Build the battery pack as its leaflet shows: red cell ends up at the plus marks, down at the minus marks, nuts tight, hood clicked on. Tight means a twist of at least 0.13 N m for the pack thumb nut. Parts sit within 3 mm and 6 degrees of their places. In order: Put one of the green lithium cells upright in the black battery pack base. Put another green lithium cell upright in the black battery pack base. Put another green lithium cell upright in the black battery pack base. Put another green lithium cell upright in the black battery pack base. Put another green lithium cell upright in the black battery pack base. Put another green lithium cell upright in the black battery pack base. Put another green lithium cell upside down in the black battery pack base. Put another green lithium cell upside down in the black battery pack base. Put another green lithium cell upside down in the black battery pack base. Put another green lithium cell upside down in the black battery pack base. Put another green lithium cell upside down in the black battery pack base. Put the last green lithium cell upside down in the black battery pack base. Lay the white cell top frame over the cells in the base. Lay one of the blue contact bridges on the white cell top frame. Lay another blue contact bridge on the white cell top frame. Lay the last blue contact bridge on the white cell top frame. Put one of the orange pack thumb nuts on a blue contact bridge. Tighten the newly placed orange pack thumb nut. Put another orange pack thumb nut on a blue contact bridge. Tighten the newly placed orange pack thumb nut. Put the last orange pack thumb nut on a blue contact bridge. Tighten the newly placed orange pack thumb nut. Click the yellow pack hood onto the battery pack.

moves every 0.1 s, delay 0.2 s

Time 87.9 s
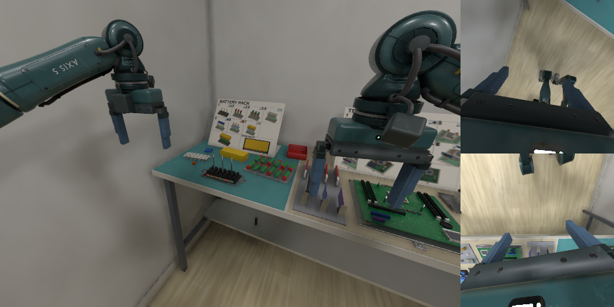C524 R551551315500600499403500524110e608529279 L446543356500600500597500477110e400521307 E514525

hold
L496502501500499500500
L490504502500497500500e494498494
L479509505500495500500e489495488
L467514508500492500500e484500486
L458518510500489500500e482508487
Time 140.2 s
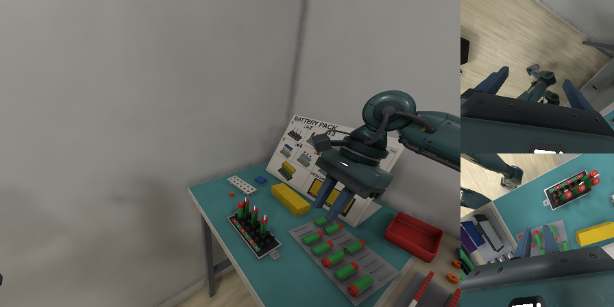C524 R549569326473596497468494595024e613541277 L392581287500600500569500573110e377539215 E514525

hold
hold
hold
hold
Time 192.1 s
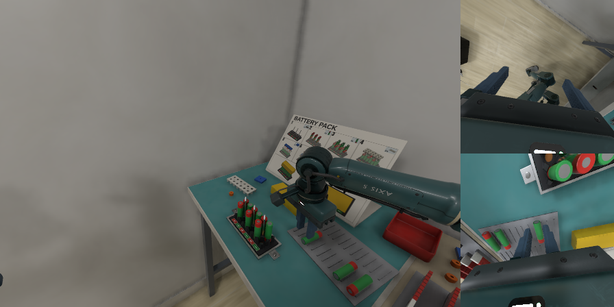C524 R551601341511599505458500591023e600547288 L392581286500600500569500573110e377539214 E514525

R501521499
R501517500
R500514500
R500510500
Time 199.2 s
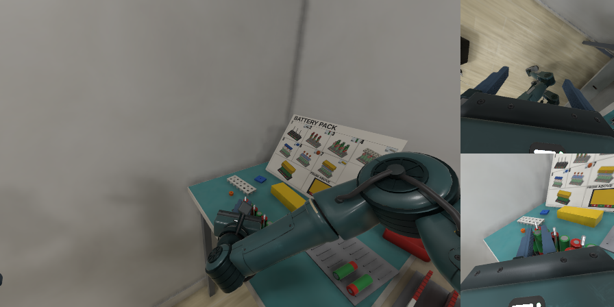C524 R511592360524513596597500476017e555537300 L392581286500600500569500573110e377539215 E514525

hold
R500500500500500500515
R500500500500500500508
hold
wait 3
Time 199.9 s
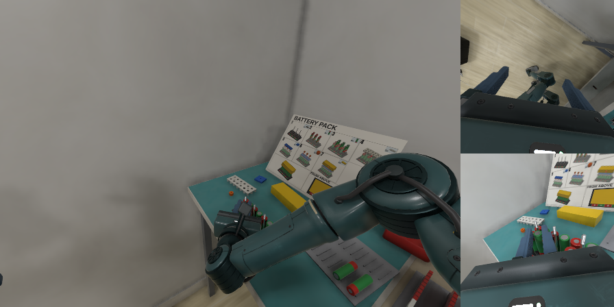C524 R511592360524513596597500476025e555537300 L392581286500600500569500573110e377539215 E514525

R500499500
R500491500
R500481500
R501470499499499499503
R503464497498497497500
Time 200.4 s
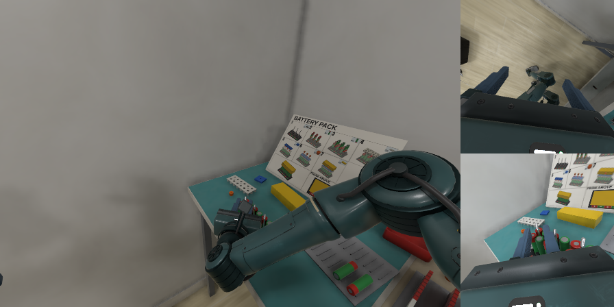C524 R511588360524513596597500476025e556534300 L392581286500600500569500573110e377539215 E514525

R507465494495493494500e522462488
R512468491492488490496e531457482
R516468487489484486500e541452474
R519466484487481484500e547451464
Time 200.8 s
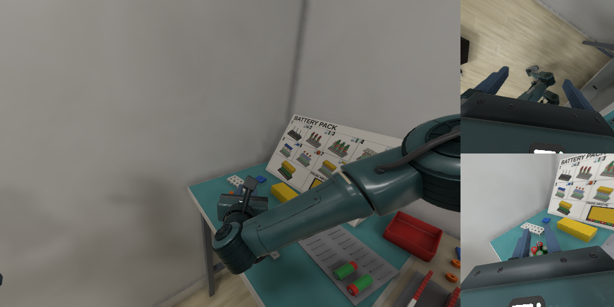C524 R514574358515518597599490487025e565519295 L392581286500600500569500573110e377539214 E514525

R520465483486480483500e548453455
R520466483486481483500e543458449
R520466482486481483500e536462444
R520467482486481484500e529467442
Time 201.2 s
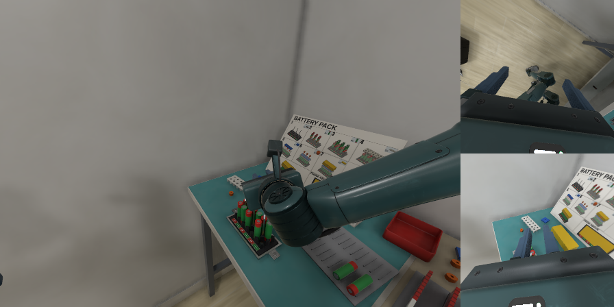C524 R521561352496534594594469515024e580503283 L392581287500600500569500573110e377539215 E514525

R518471484487483486500e524480452
R515476486489485487500e524494466
R515485487489485487500e524504478
R516495486489484487500e521507485
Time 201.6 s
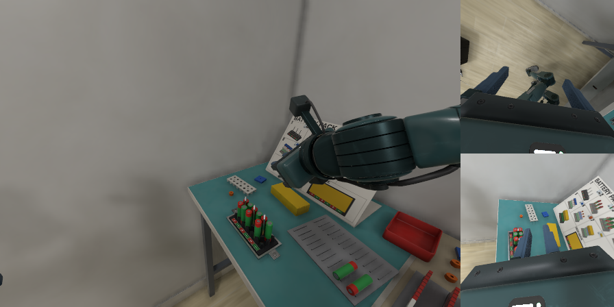C524 R530546344482555582575455547024e596490257 L392581287500600500569500573110e377539215 E514525

R516513485488482485500e519512493
R518531484487481483500e518517502
R519542484486481483500e516519508
R520545483485480483500e513518510
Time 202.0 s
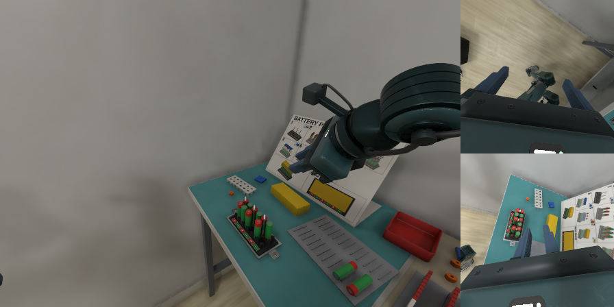C524 R536548338477570567554451569024e603493253 L392581287500600500569500573110e377539215 E514525

R520546482486480482500
R520545483486480482500
R520545483486480483500
R521544483486480483500
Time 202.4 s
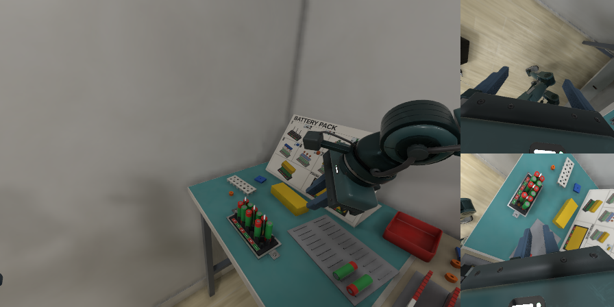C524 R546570330482589541514461591024e610503258 L392581287500600500569500573110e377539215 E514525

R522544483486480483500
R522543483486480483500
R521540484486481484500e495515520
R519536486488483485500e495516519
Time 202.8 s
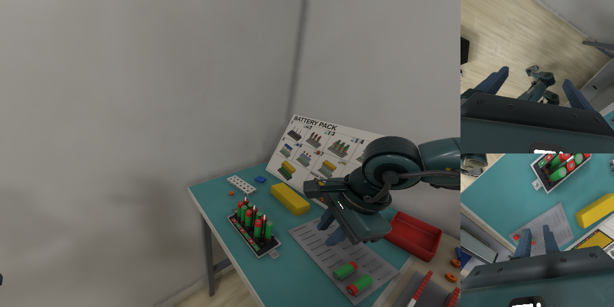C524 R555589323496598518478481596024e609509265 L392581286500600500569500573110e377539214 E514525

R514526491492488489500
R508514495495494494500
R503506497498497497500
R501502499
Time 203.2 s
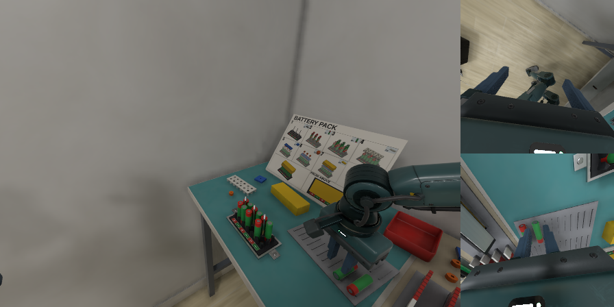C524 R561600319509599506459498591024e608513271 L392581286500600500569500573110e377539214 E514525

hold
hold
hold
R500509500500501500500e503510504
R500518500499502500500e505518507
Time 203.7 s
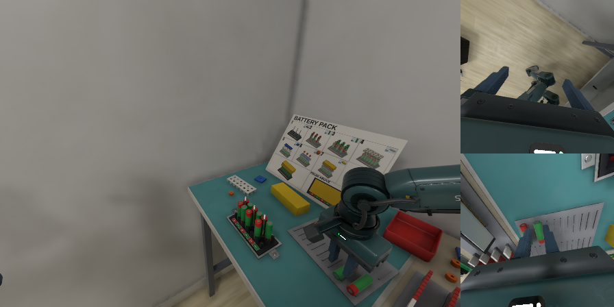C524 R561601318511599505458500591024e607514272 L392581286500600500569500573110e377539215 E514525

R500520500e503517508
R499517500
R499513500
R500510500
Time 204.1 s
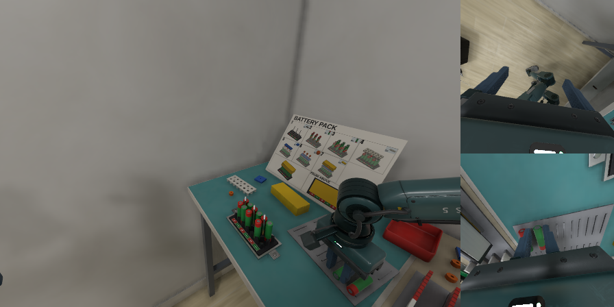C524 R561609318511599504459501591024e608520275 L392581287500600500569500573110e377539214 E514525

R500505500
R500502500
hold
R500500500500500500485
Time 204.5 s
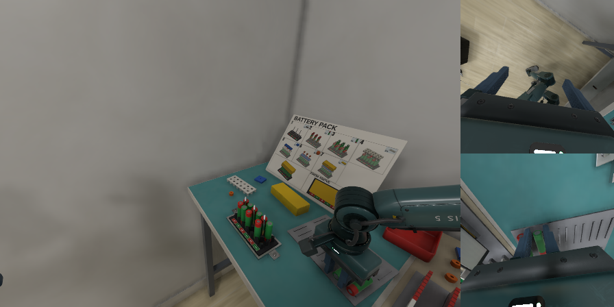C524 R561611318511599504459501591024e608522276 L392581286500600500569500573110e377539214 E514525

hold
hold
hold
hold
hold
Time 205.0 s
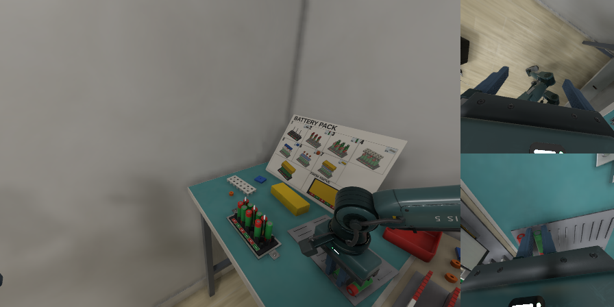C524 R561611318511599504459501591017e608522276 L392581286500600500569500573110e377539214 E514525

R500487500
R500474500501500501500
R498469500502501501500
R495472501502504502500
R489479502503512504500e498488494
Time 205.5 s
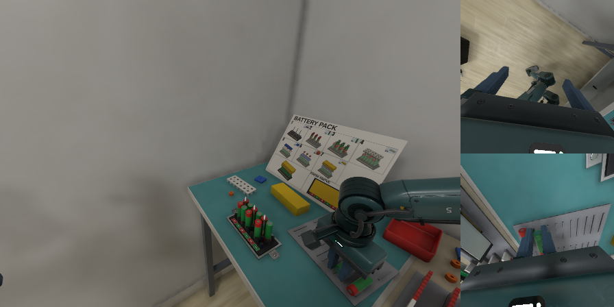C524 R561603318510599506460499592017e609518272 L392581287500600500569500573110e377539215 E514525

R483486504505519507500
R478489504507523509500
R476488505508526510500
R475487505509527510500
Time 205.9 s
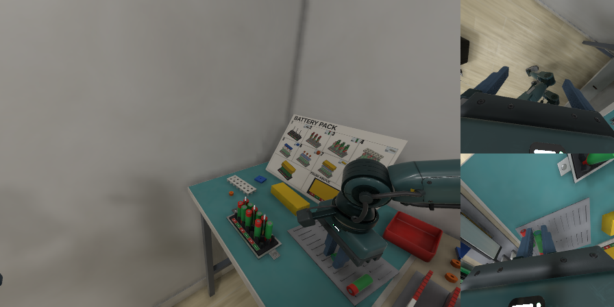C524 R554595319503599511484489598017e608514271 L392581286500600500569500573110e377539214 E514525

R475487506509527510500
R476487506509528511500e490487500
R476487506508528511500e488485500
R477487506508527511500
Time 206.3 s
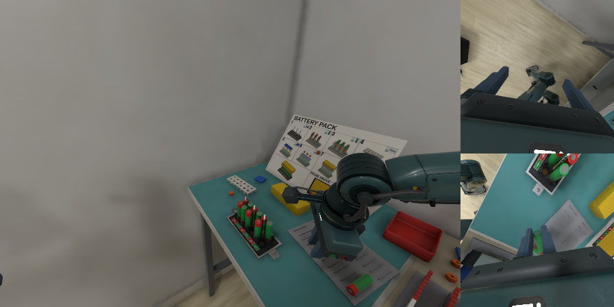C524 R545591322496597523521479595017e607511271 L392581286500600500569500573110e377539215 E514525

R477487505508527510500
R477487505509527511500
R477486506509528511500
R477487506508528511500
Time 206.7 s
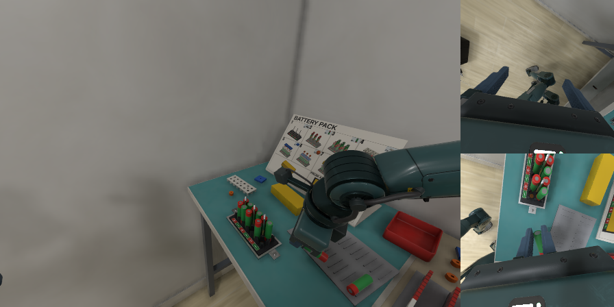C524 R534584324493592539565474572017e599504272 L392581286500600500569500573110e377539215 E514525

R478487506508527510500e472483505
R478487505508527510500
R479486505509528511500
R480487505509528511500
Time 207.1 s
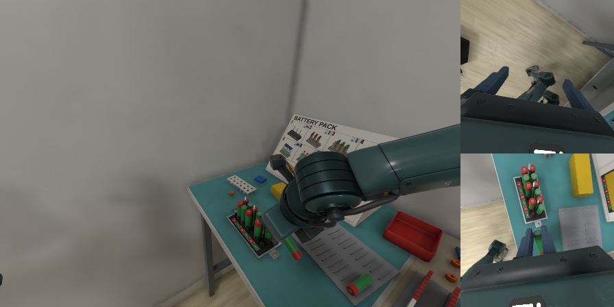C524 R525579327497586550588478542017e590499273 L392581286500600500569500573110e377539215 E514525

R479487505508527510500
R479487504508526510500e464490503
R481488504507524509500e466491501
R487492502505518507500
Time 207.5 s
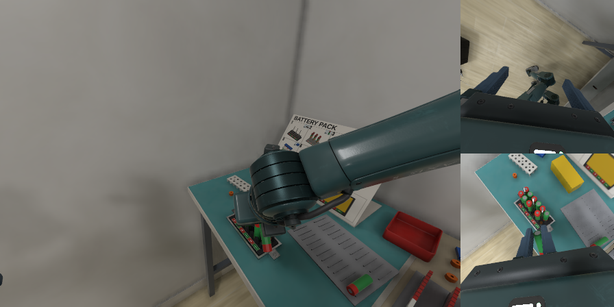C524 R516573329507580560600491501017e577494276 L392581286500600500569500573110e377539215 E514525

R493495501503510504500
R497498501502504502500
hold
hold
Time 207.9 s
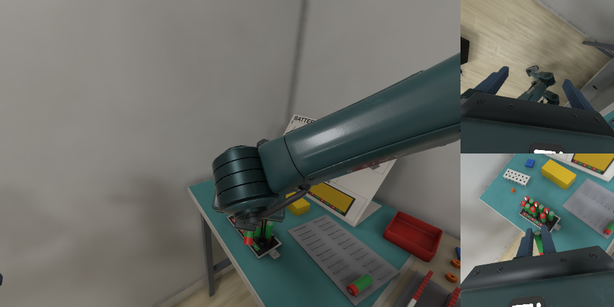C524 R511570329514576563597500478017e566491276 L392581286500600500569500573110e377539215 E514525

R501500500
hold
hold
hold
R501500503502501499500
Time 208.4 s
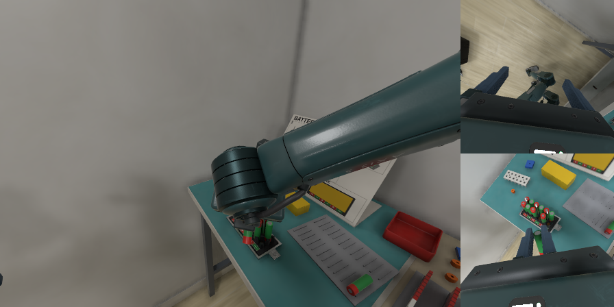C524 R511570330514576563597500478017e566491276 L392581286500600500569500573110e377539214 E514525

R502500506506501499500
R503499512511500498500
R504499516515500496500
R504499519517500495500
R504499520519500495500
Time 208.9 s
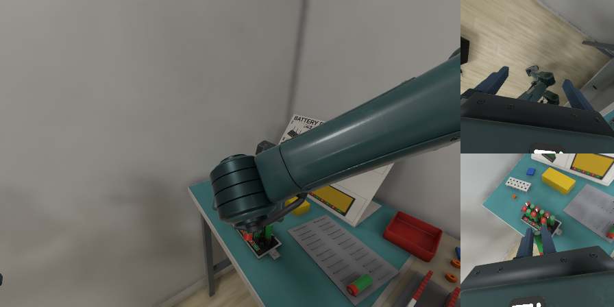C524 R512570332516570569597501477017e564491276 L392581286500600500569500573110e377539215 E514525

R505499520519500496500
R505499519519500496500
R505498519519500496500e490518517
R505498519519501496500e499526524
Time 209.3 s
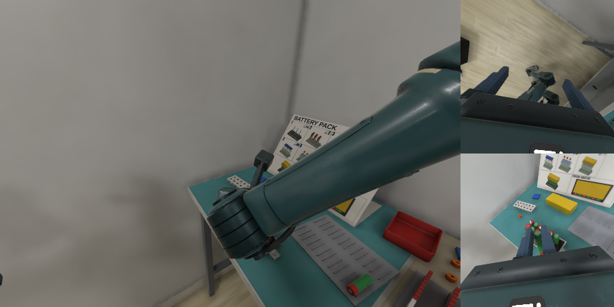C524 R514570342521545587597500477017e553493278 L392581286500600500569500573110e377539215 E514525

R505499517517501496500e500527522
R504499513515500496500e499523517
R502499508510500497500e501517512
R501504504505500499500e503515510
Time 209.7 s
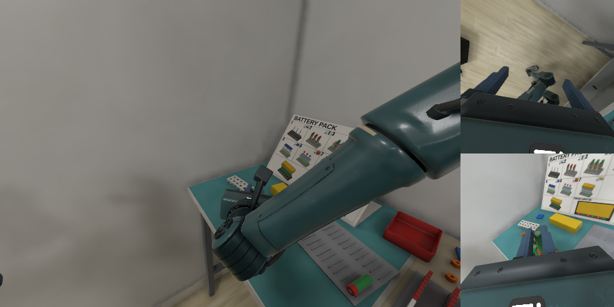C524 R516569349523519595597501476017e552504287 L392581286500600500569500573110e377539214 E514525

R500517502e503521513
R500529501e499527515
R500536500e500535517
R500536499e500535515
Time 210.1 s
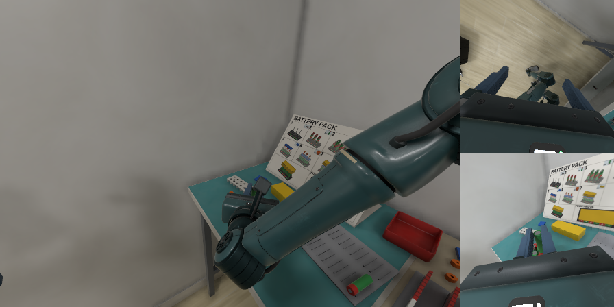C524 R516574351524512596597501476017e553513293 L392581287500600500569500573110e377539215 E514525

R501528500
R500518500
R500513500
R500512499
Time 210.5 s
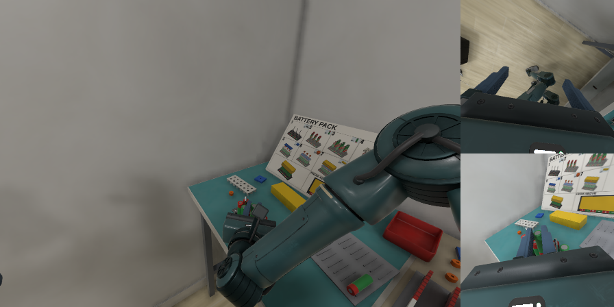C524 R517586351524512596597501476017e553522297 L392581286500600500569500573110e377539214 E514525

R500509500
R500505500e503509503
R500502500
hold
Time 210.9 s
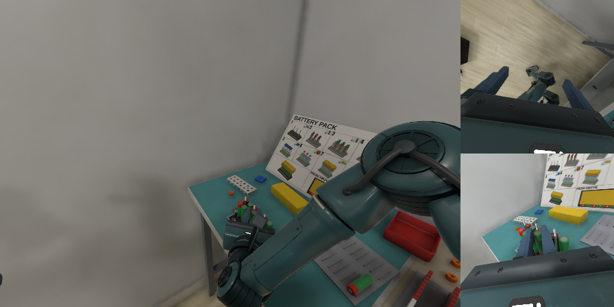C524 R517591351524512596597501476017e552527298 L392581286500600500569500573110e377539215 E514525

hold
R500500500500500500515
R500500500500500500508
hold
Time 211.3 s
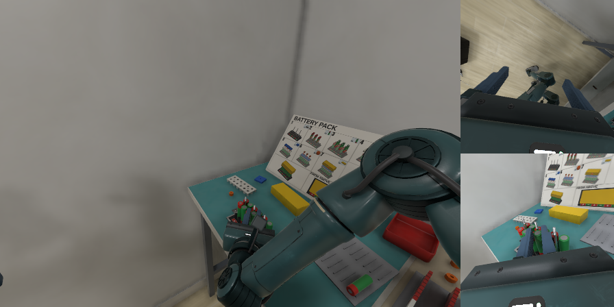C524 R517592351524512596597501476017e553528299 L392581287500600500569500573110e377539214 E514525

hold
R500499500
R500491500
R500482500
R502472499499501501500
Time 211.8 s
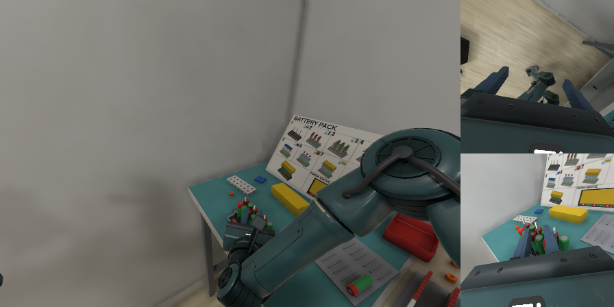C524 R517592351523512596597501476025e553527298 L392581286500600500569500573110e377539214 E514525

R506469497497502502503
R516477493493504506500
R527490489487507510496e536482489
R536496485483510514500e547485486
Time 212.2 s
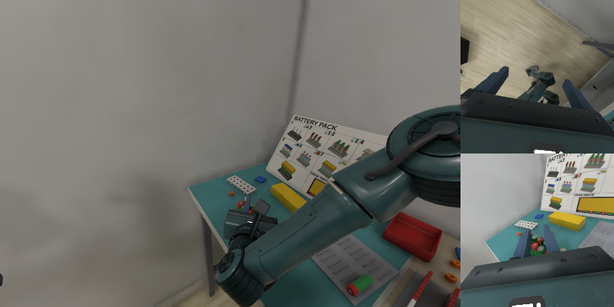C524 R519580350525516595597502474028e561518295 L392581286500600500569500573110e377539214 E514525

R540498482481511516500e554489482
R542499480480512517500e557493478
R542499480479512518500e557495473
R540501479479512517500e553500471
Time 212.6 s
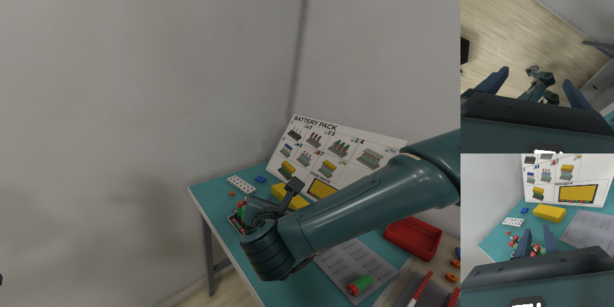C524 R534578343532546583590513458024e583513288 L392581286500600500569500573110e377539214 E514525

R539504479479512517500e549506470
R537513480479511517500e545512471
R536521481479511517500e539517474
R535526481479512517500
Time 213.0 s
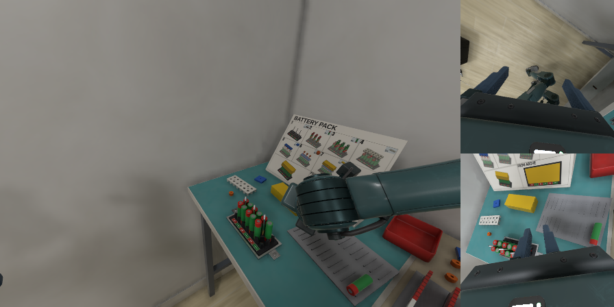C524 R551579334528576558576519438024e605515275 L392581286500600500569500573110e377539214 E514525

R533526481479512517500
R533526480479512517500
R532525480479512517500
R531523481480511516500
